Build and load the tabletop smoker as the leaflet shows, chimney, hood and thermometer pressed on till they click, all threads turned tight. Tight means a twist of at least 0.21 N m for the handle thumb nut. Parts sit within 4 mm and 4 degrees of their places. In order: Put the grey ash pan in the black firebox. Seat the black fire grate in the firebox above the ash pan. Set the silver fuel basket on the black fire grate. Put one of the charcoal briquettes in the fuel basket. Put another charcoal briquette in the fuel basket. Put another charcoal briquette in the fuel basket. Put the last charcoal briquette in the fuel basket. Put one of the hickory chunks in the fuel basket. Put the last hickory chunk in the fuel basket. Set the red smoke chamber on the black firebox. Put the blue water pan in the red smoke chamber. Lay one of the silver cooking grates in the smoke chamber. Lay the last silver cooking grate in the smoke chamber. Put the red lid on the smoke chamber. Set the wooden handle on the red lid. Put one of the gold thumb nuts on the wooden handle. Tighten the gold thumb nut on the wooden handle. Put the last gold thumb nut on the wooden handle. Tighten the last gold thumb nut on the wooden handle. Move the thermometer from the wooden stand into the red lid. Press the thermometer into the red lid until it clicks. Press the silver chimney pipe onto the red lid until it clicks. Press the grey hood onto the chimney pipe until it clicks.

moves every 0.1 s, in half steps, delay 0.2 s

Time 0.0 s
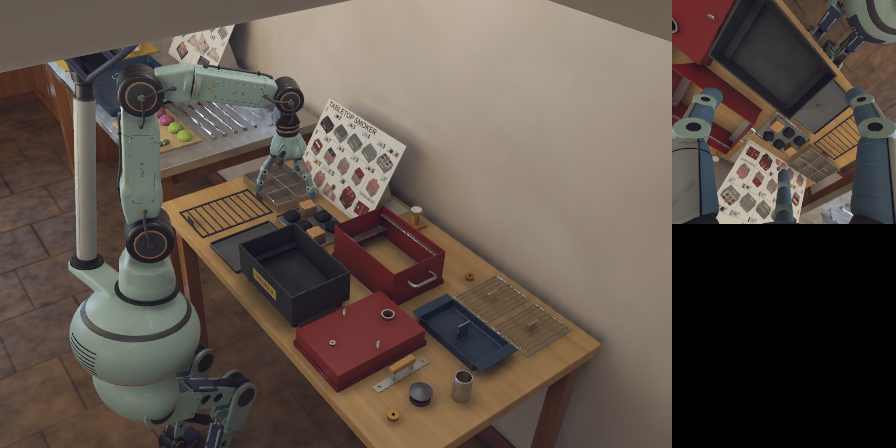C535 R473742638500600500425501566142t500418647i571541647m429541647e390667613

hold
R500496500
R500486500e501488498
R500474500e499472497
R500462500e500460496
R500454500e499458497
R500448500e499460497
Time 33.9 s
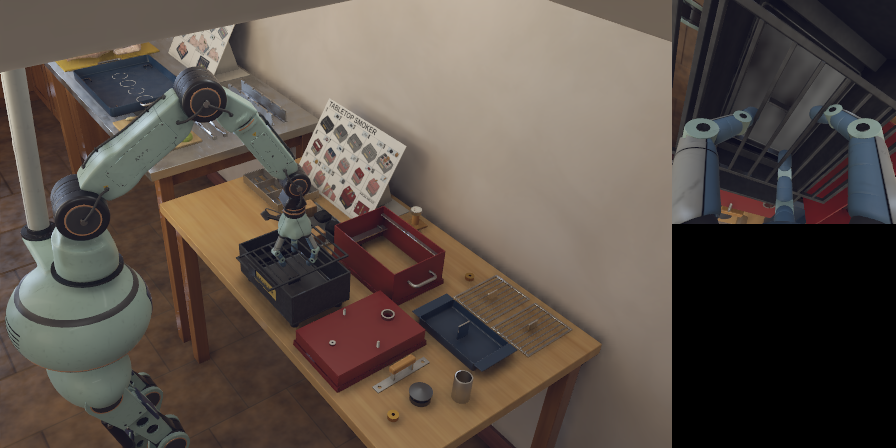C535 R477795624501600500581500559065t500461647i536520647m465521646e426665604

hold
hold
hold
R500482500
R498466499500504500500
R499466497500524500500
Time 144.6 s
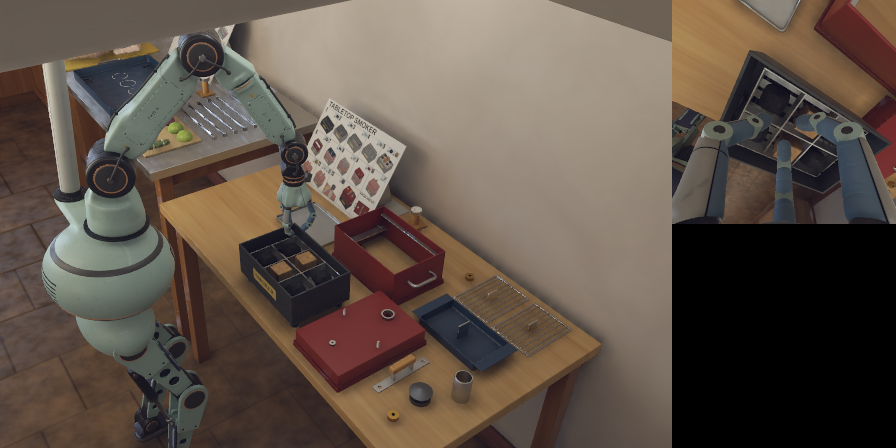C535 R477782640501600499561499421032t500475647i520513645m479512647e424650631

B504478499
B504477499
B505475500
B506473500
B506470500
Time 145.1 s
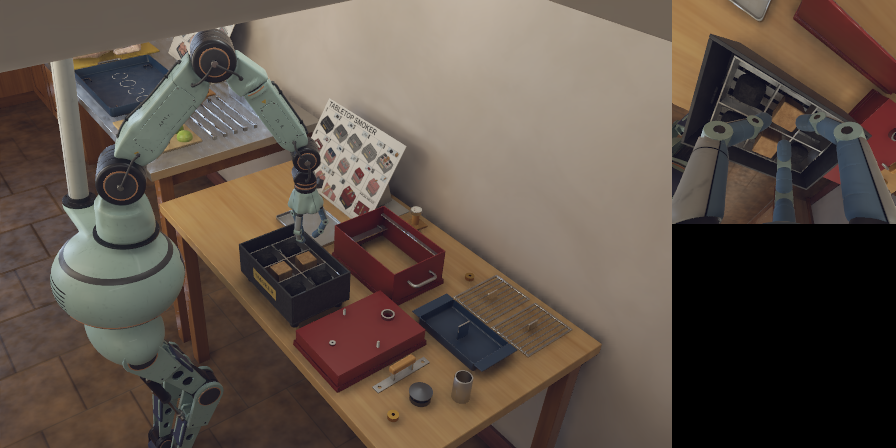C535 R486782632501600499561499421032t500475647i520513645m479512647e433650623

B506469500
B506467500
B507466499
B507465499
B507463499
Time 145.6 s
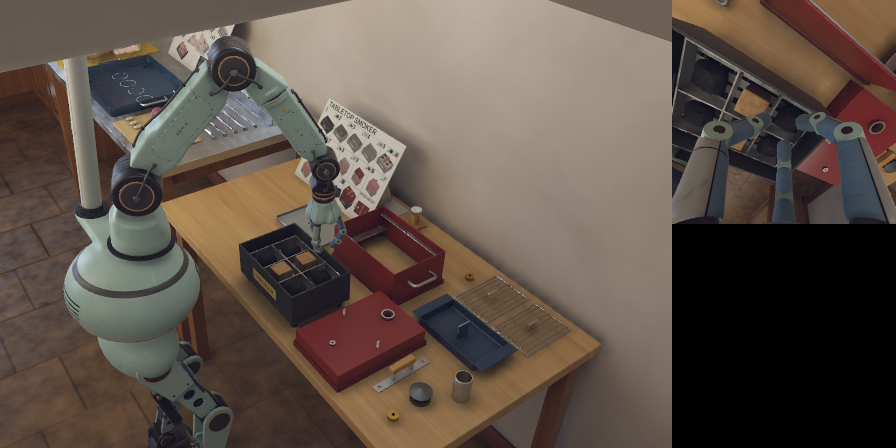C535 R499782620501600499561499421032t500475647i520513645m479512647e446650611

B507462500
B508462500
B508461500
B508460499
B508460499
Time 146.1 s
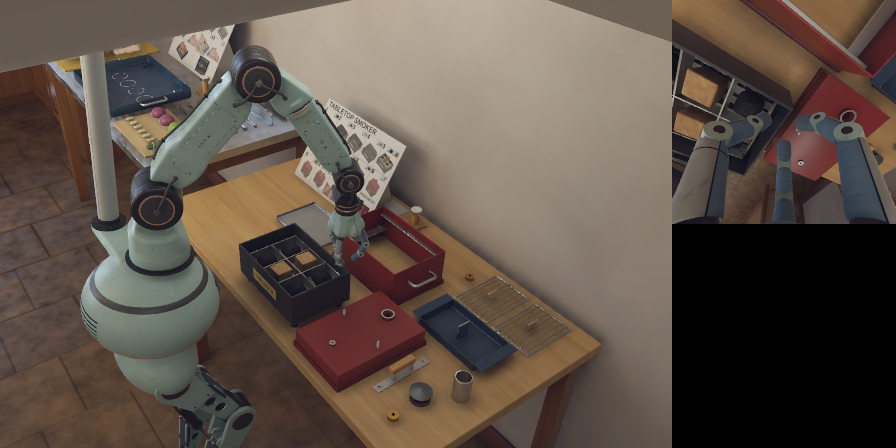C535 R514782606501600499561499421032t500475647i520513645m479512647e462650597

B508459500
B508459500
B508460499
B508461499
B508461500
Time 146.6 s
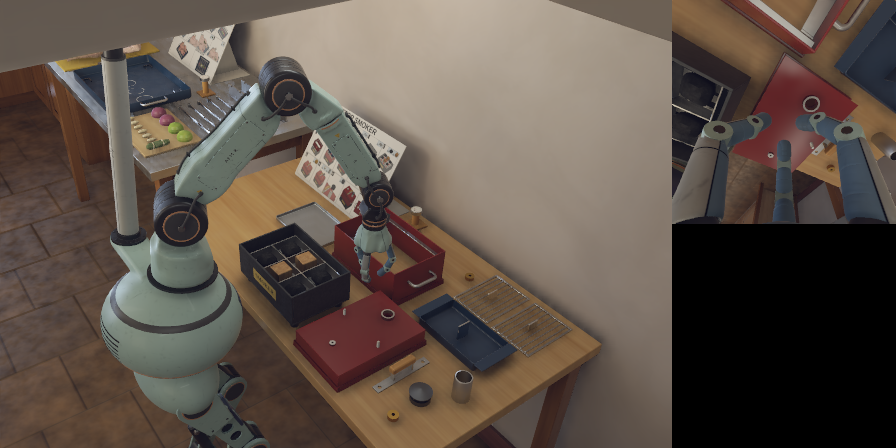C535 R531782590501600499561499421032t500475647i520513645m479512647e478650582

B508461500
B507462500
B507463499
B507463499
B507464500
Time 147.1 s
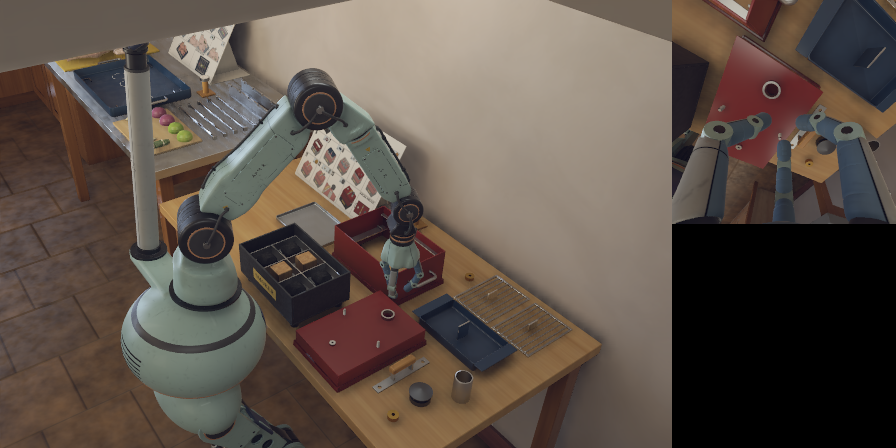C535 R547782576501600499561499421032t500475647i520513645m479512647e494650567

B507466500
B507468500
B506470499
B506471499
B505473500
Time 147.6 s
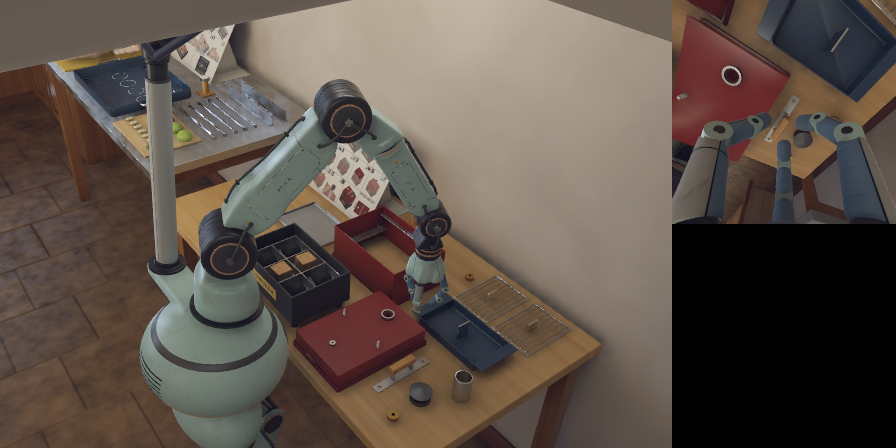C535 R560782563501600499561499420032t500475647i520513645m479512647e508650554

B505475500
B505477500
B504479500
B503481500
B503482500
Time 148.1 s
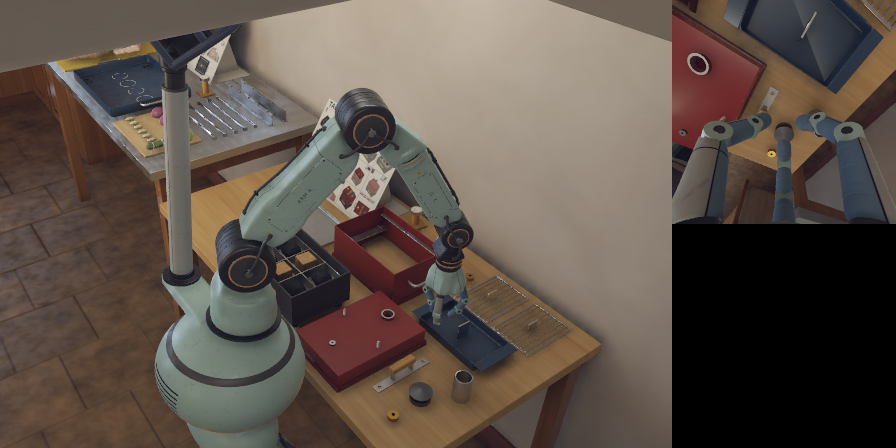C535 R571782554501600499561499420032t500475647i520513645m479512647e518650545

B503485500
B503488500
B502491499
B501493499
B501495500
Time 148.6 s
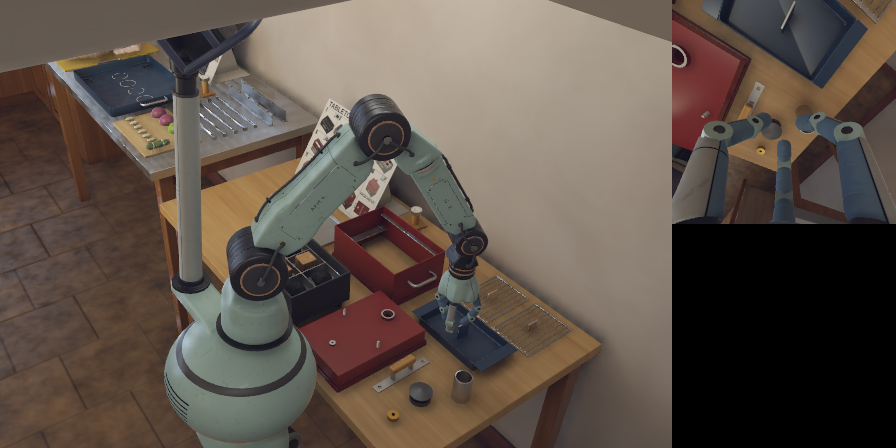C535 R576782548501600499560499420032t500475647i520513645m479512647e523650540

hold
hold
hold
hold
hold
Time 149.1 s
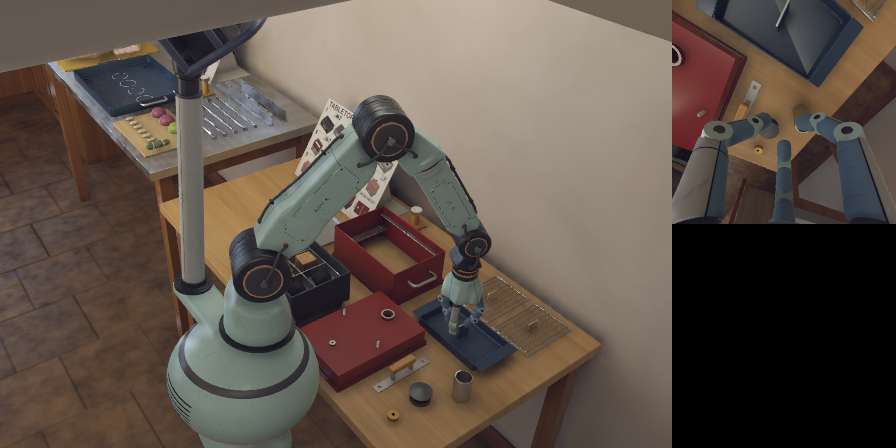C535 R577782547501600499560499420032t500475647i520513645m479512647e524650539

hold
hold
R492500523t500497500i505501502m497502500
R483502550t500485500i515507502m486508500
R473504581t500478500i521511501m480511500
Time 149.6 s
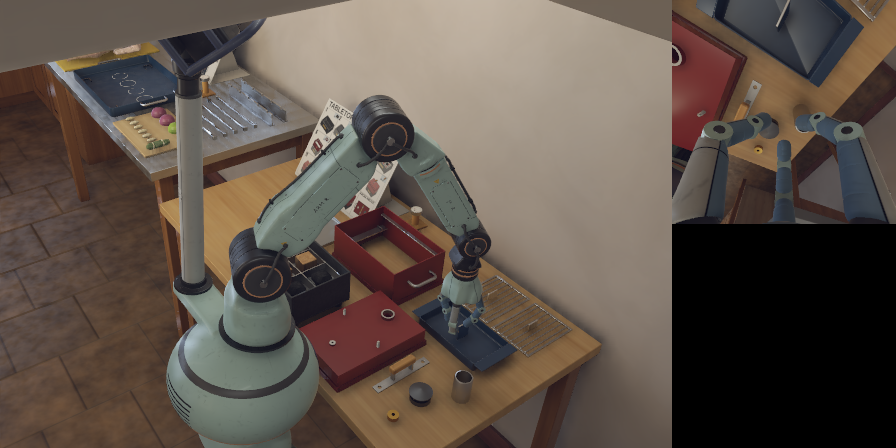C535 R576782549501600499560499420034t500474647i520513645m478513647e524650540

R464504601
R461504611t500490499
R462504613
R461506615502502501500
R458506616
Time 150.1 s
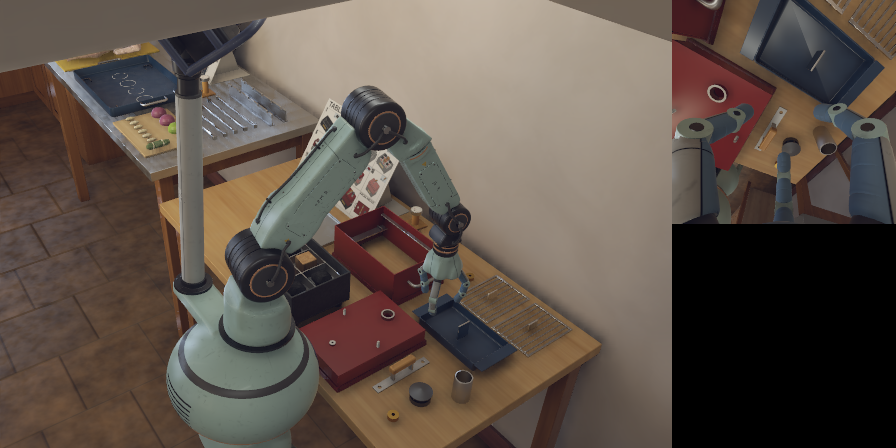C535 R567783576501600499560498420078t500452647i541524647m459523647e519651553

R460504617
R460504617
R460506617
R461506615
R460504617
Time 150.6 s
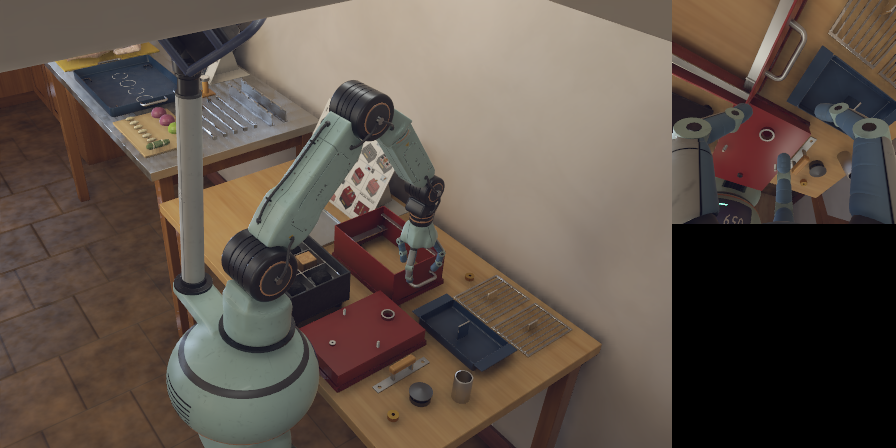C535 R556784607501600499560499420079t500452646i541524647m459524647e514655569

R460504617
R460506617
R461506615502502501500
R460506613
R462506609
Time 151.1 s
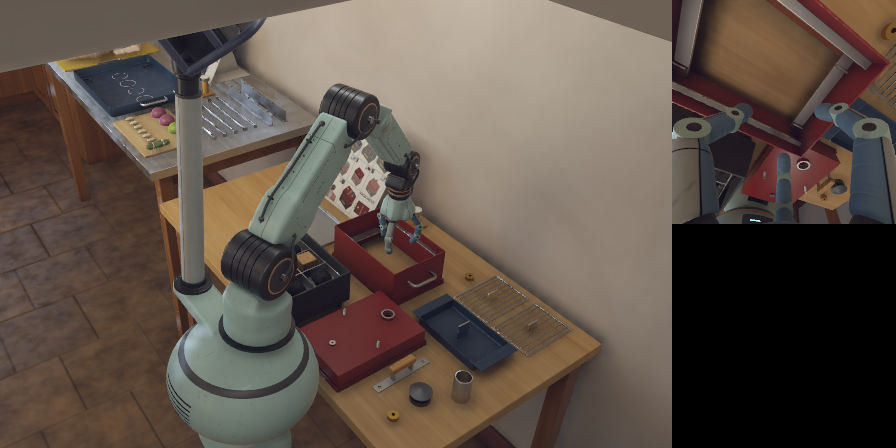C535 R544786639501600499559499419079t500452646i541524647m459524647e508665585

R470504586
R480502559
R490500531
hold
R500500500
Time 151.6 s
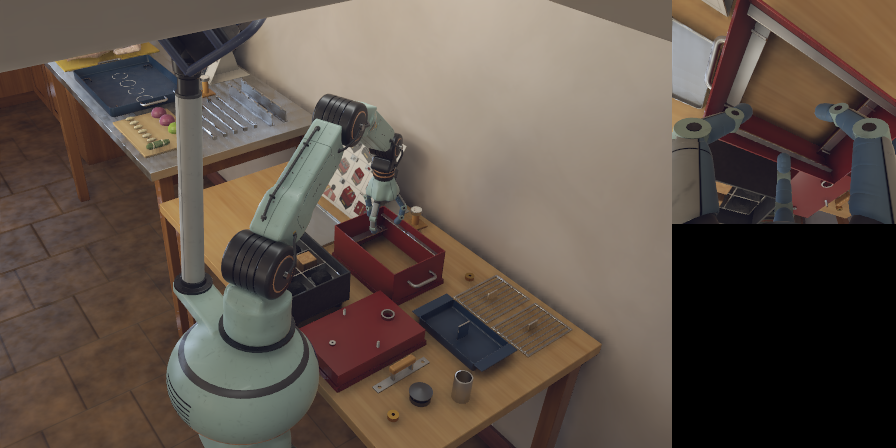C535 R537786659500600499559499419079t500452646i541524647m459524647e504675595

hold
hold
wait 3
R500526500
R502552501
R502572501
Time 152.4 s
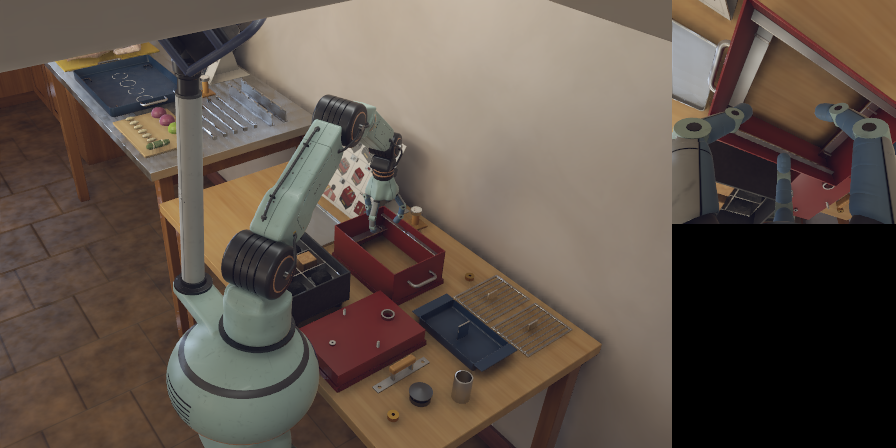C535 R537787659500600500559500419079t500452646i541524647m459524647e505676596

R501578503
R500582500
R500574500
R500554500
R500536500
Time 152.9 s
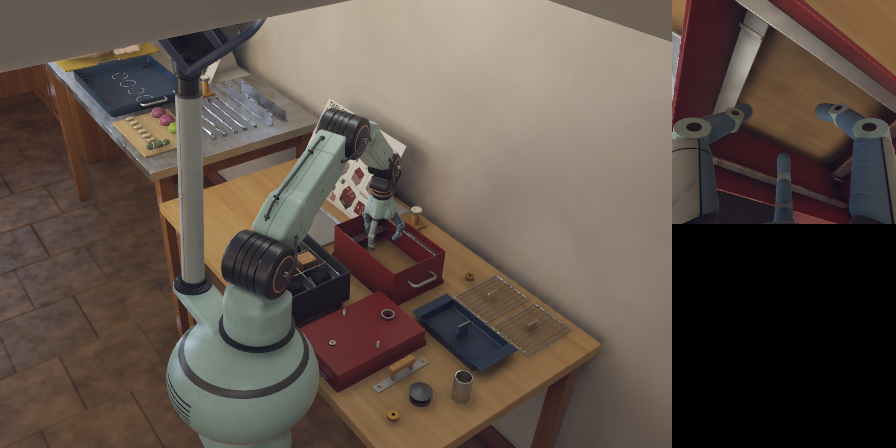C535 R537807660500600499559499419079t500452646i541524647m459524647e507689601

R500516500
hold
R500500500
hold
Rt500510500i511506500m489506500
Rt500514500i510506501m489506501
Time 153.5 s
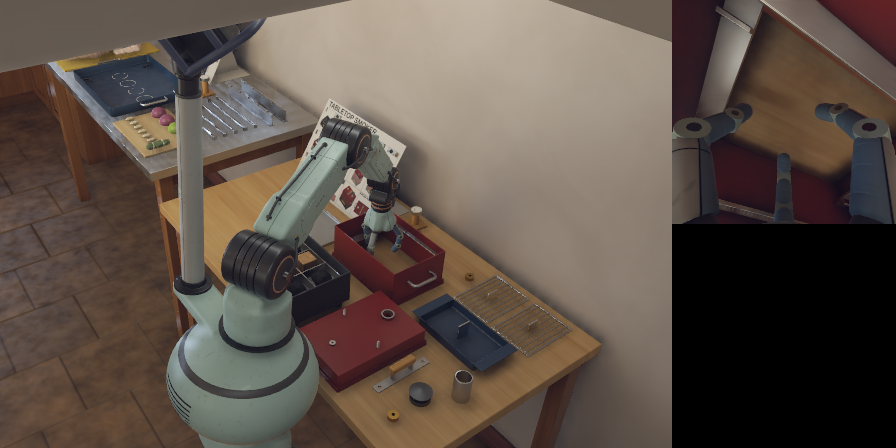C535 R537814660500600500559500419079t500452646i541524647m459524647e508693602

Ri518510498m482510498
Ri518510496m482511496
Ri518510495m482511495
Rt500501500i517510494m483510494
Ri516510493m483510492
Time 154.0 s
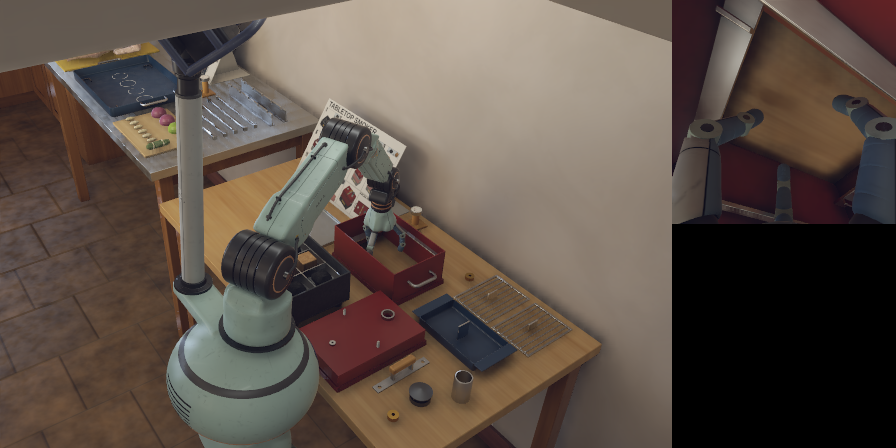C535 R537813660500600500559500419106t500465646i564537644m436537644e508693602

Ri513508494m486508493
Ri510506495m490506495
Ri509504496m492504496
Ri509503496m492503496
Rt500502499i510502495m491503495
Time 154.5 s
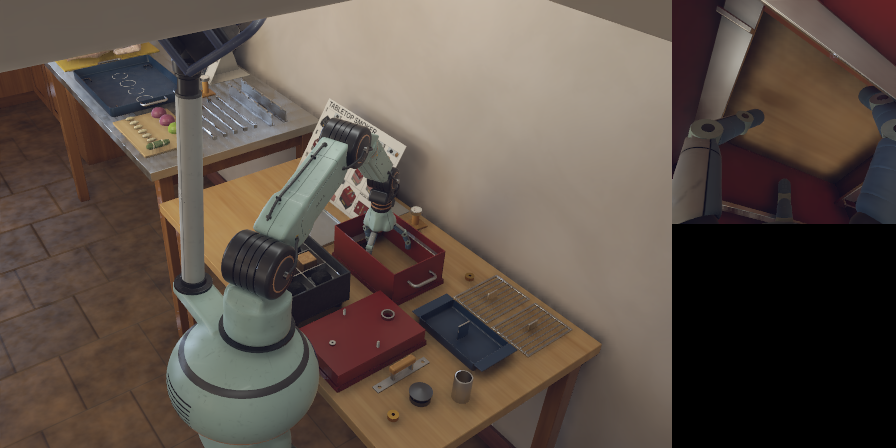C535 R537814660500600500559500419131t500466646i580547638m420548638e508693602

Ri511502494m490502495
R501498498t500503499i512502494m489501495
R501486498i512501493m488501494
R500470500
R502446501
R502426501
R500410500
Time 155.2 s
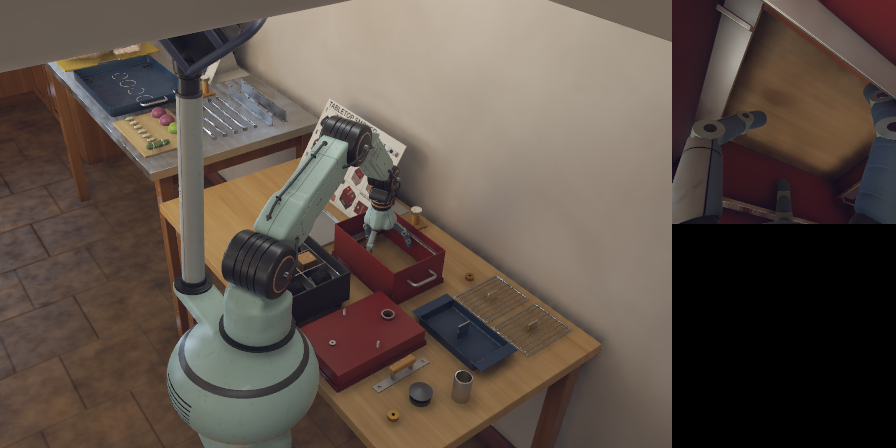C535 R537809660500600501559501419131t500469645i583546639m418547640e508689600

R496408498
R495408497
R489412494
R480416491
R472420489
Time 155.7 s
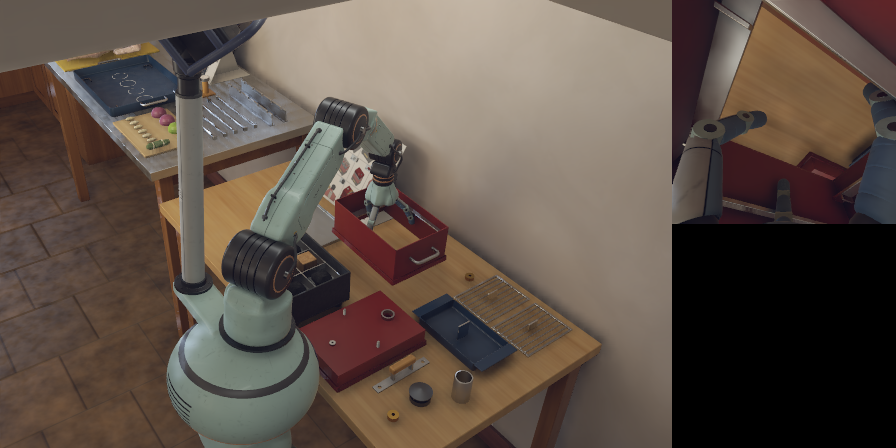C535 R536787659500600501559501419131t500469645i583546639m418547640e504674594

R458426485
R450436480
R441448475
R433458473
R429470471
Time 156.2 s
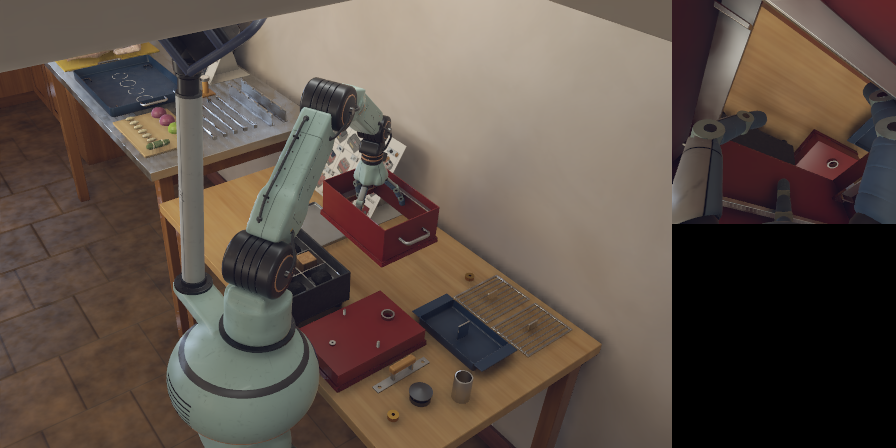C535 R525770655500600501559501419131t500469645i583546639m418547640e496659587

R426478469
R424486468
R425492471
R423494470
R424492468
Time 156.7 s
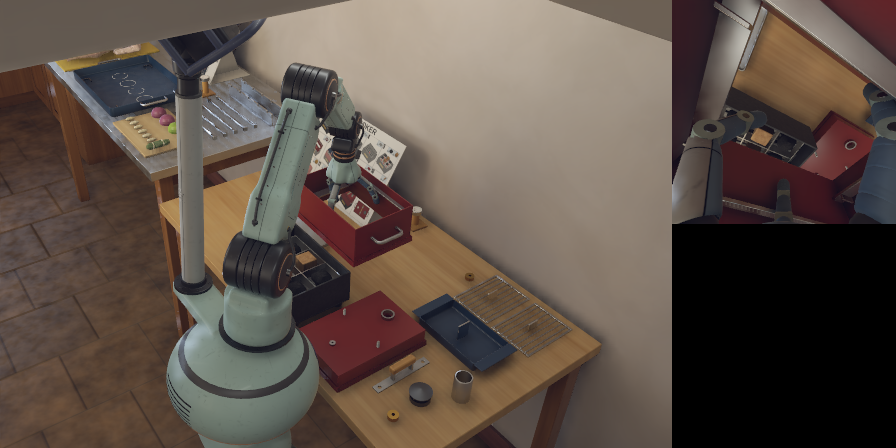C535 R505766647500600501559501419131t500469645i583546639m418546640e486649580

R426492469
R424494468
R426494469
R426494469
R426494469
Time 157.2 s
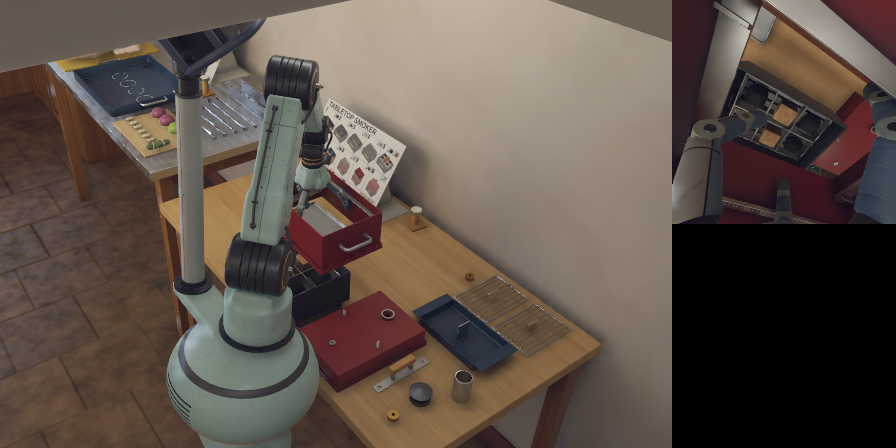C535 R484766638500600501559501419131t500469645i583546639m418547640e478643574

R429498471
R451512481
R473526490
R491520495
hold
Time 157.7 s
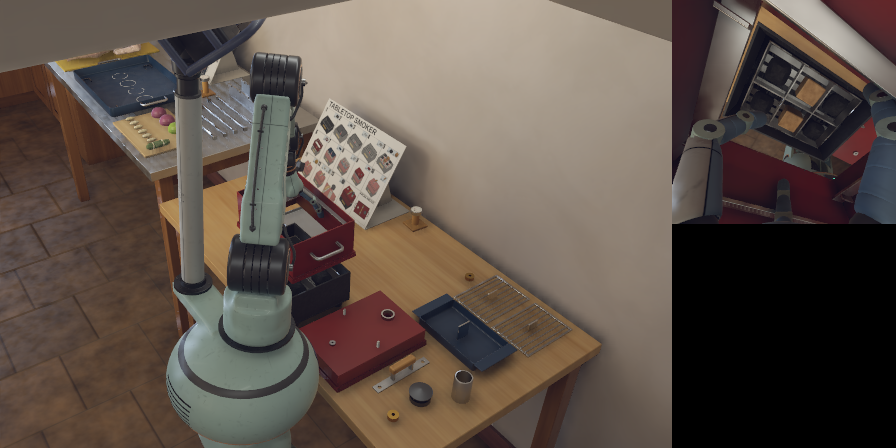C535 R469770632500600501559501419131t500469645i583546639m418546640e472642574

hold
R501492498496500498500
R500494500
hold
R500494500497500496500
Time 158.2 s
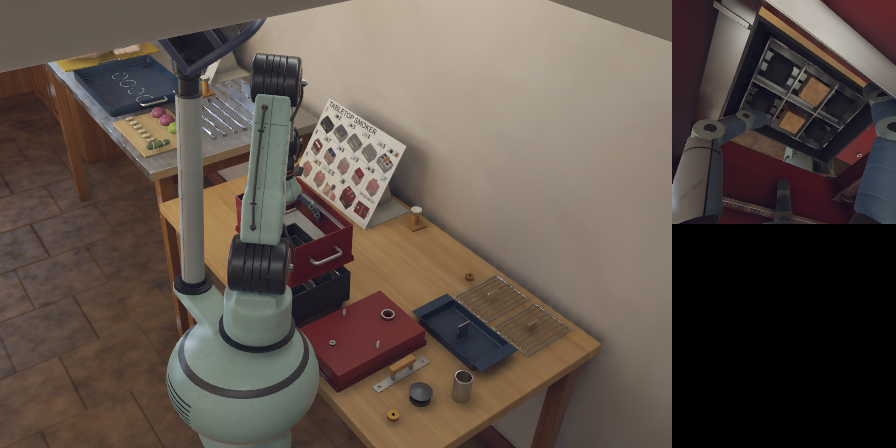C535 R469771632500600501559501419131t500469645i583546639m418546640e472642574

hold
R499492497496500498500
hold
R500494500
hold
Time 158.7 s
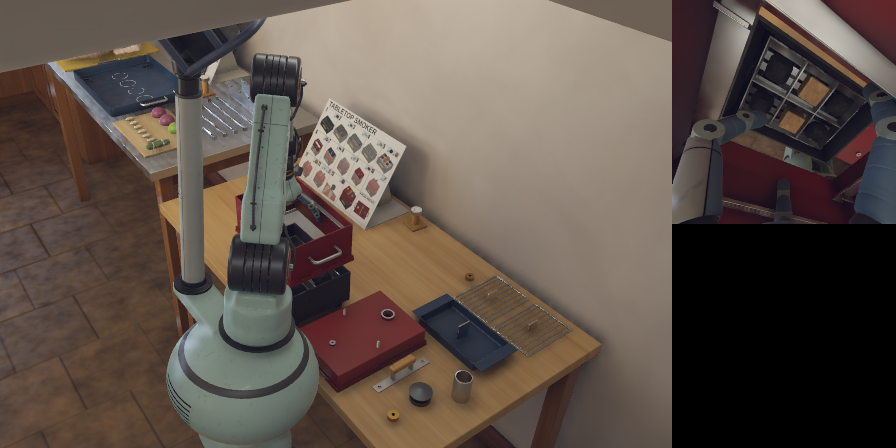C535 R469771632500600500559500419131t500469645i583546639m418546640e472642574

R500498500
R499516497495500497500
R497534496492500498500
R498534499
R501526498
R499518497
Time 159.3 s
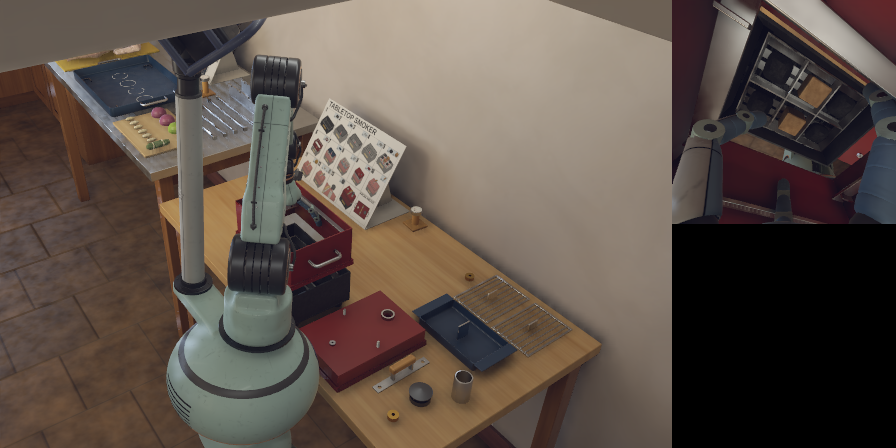C535 R469778632500600497559498419131t500469645i583546639m418546640e471646580

R499514497
R500514500
R500512500
R501504498
hold
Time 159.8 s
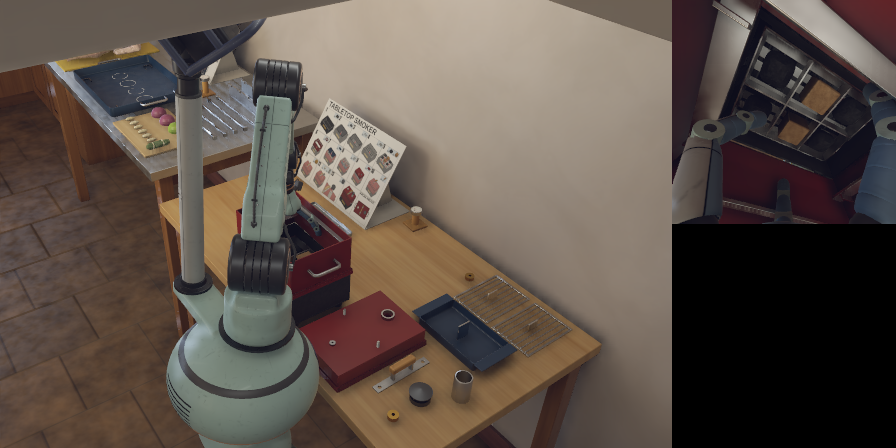C535 R469783632500600497559498419131t500469645i583546639m418546640e472649584

hold
R500504500500500500500t500477501i475488508m522488506
hold
Rt500481501i476488507m521489506
Rt500492500i484492502m515492502
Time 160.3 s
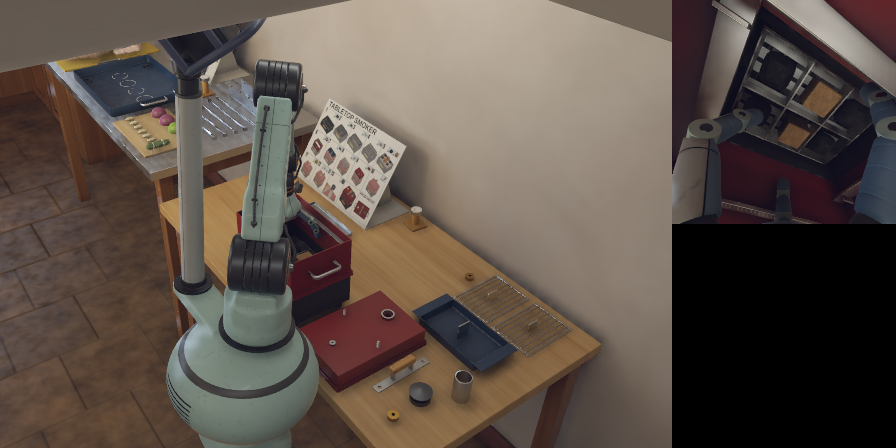C535 R469784632500600498559498419119t500452647i568538644m432538645e472650584

Rt500496500i488493501m513493501
Rt500489500i489493500m511494500
Rt500487500i489494500m511494500
Ri489494500m510494500
Ri489494500m511494500
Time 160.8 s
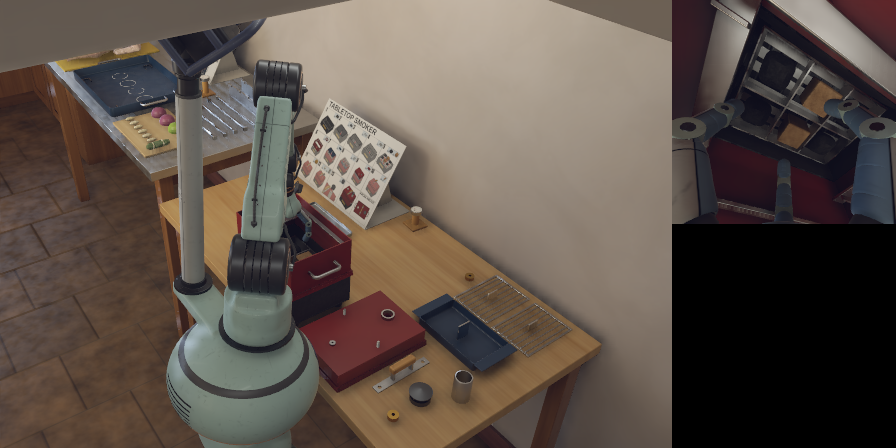C535 R469784632500600497559498419098t500438647i547527646m452528646e472650584

R499500502i490494500m510494500
Ri490494500m510494500
Ri490494500m510494500
Ri490494500m510494500
Ri490494500m511494500
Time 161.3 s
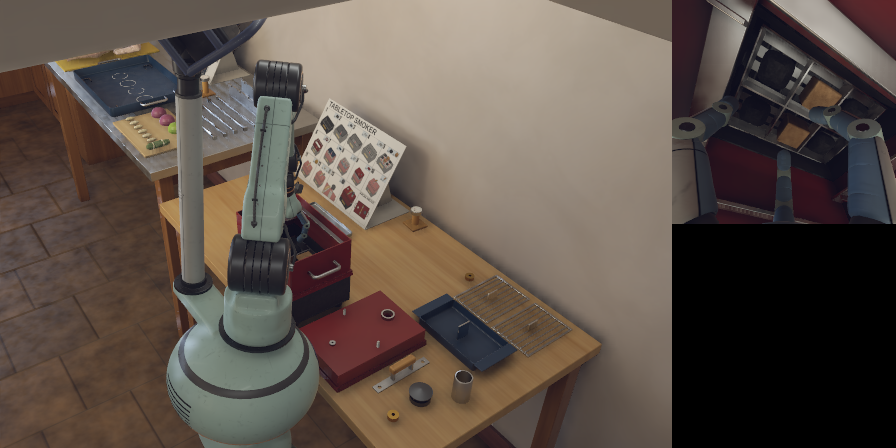C535 R469784631500600497559497419077t500436647i532518647m467519647e472650584

Rt500506500i499499500m501499500
Rt500517499i491495496m510495496
Rt500529497i479488489m521488489
Rt500536493i468482480m532482480
Rt500501500i504502504m497502504
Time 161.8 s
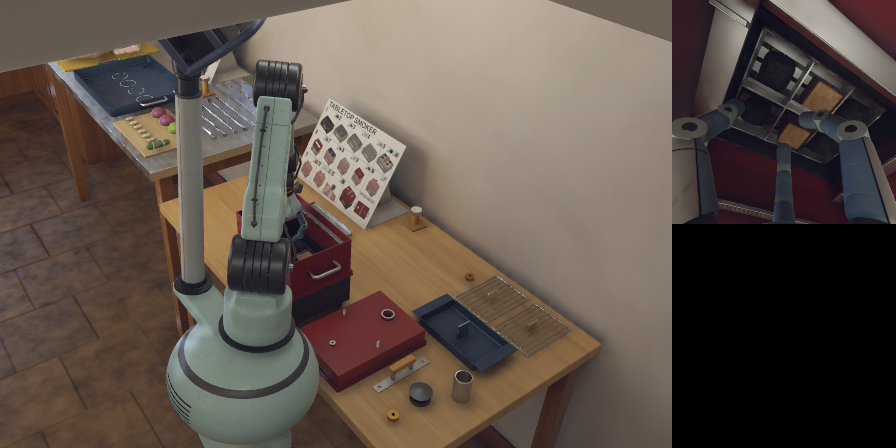C535 R469784632500600497559498419031t500458646i512507640m487508640e472650584

Rt500501502
Rt500506503
Rt500511501m493504503
Rt500508500i501501500m499500500
Rt500510496i486493493m513492493
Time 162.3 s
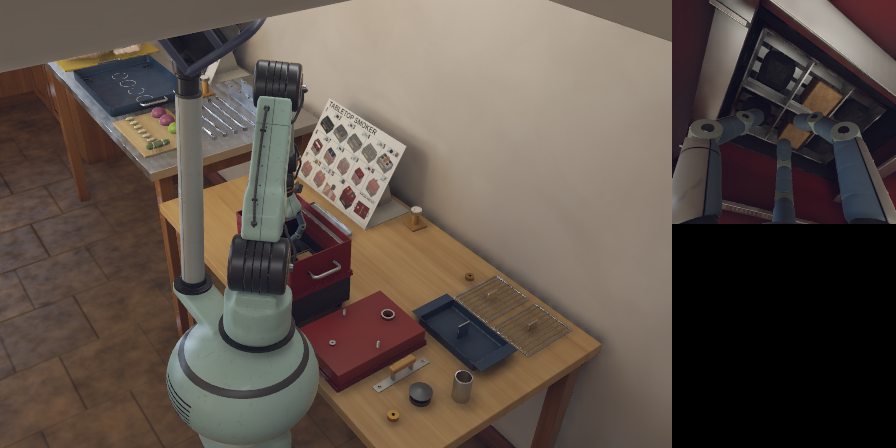C535 R469784632500600497559498419034t500471647i521511647m480512647e472650584

R500490500t500503500i500501500m499500500
R500472500
R502442496
R507412495
R524398488
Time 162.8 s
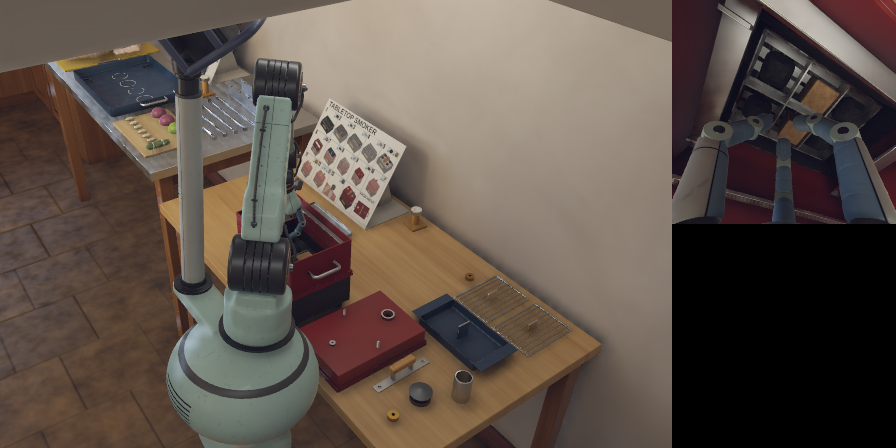C535 R469778632500600497559498419031t500475647i520512646m480511646e472646580

R549398481501500498500i501500500
R574416467
R596448456501500498500
R612478451502500496500
R616504449503500495500
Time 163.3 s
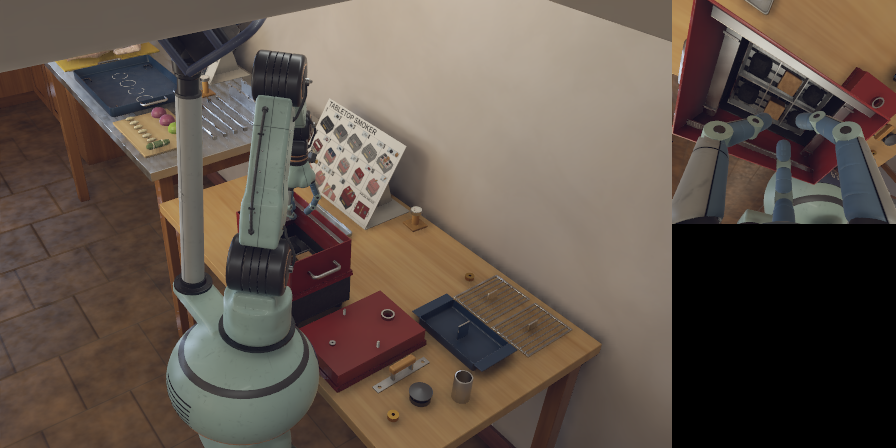C535 R484755625501600499559499419033t500475647i521512646m479512646e476635560

R616518449
R616522449500500496500
R616522449503500495500
R619524448503500495500
R619524448503500495500
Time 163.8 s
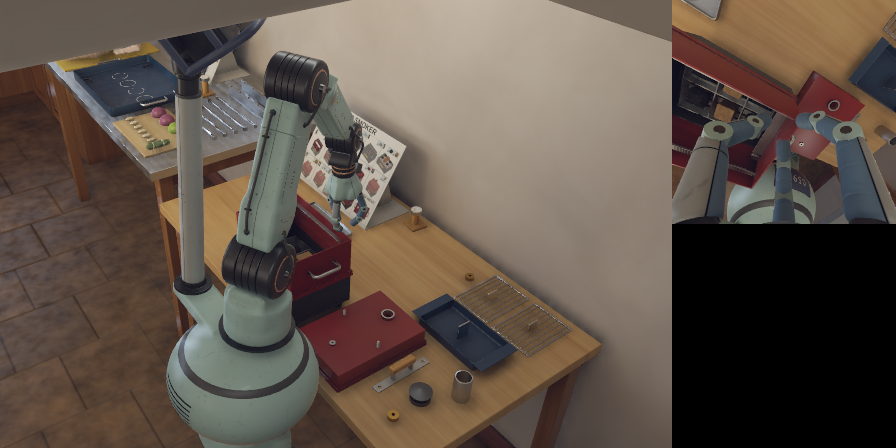C535 R516758611504600502559499419033t500475647i521512646m479512646e485635554

R619524448503500495500
R617524447501500494500
R616524449501500494500
R616522449503500495500
R619524448503500495500
